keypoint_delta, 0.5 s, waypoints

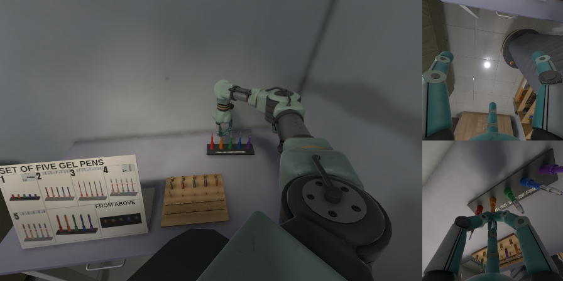R 56 552 664, 0 100 0, 47 0 -89, 3, tips 0 -9 146, 8 5 146, -9 5 146. L -426 298 -36, -1 100 0, 71 0 70, 142, tips 0 82 147, 71 -41 147, -71 -41 147. Base. Head -45 42. Camera 667, 0 67 74, 100 0 0

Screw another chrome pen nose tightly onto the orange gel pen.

R502503498524499493475500509t499513493i484491490m518490488 L500500501500500499500500499 B500500500
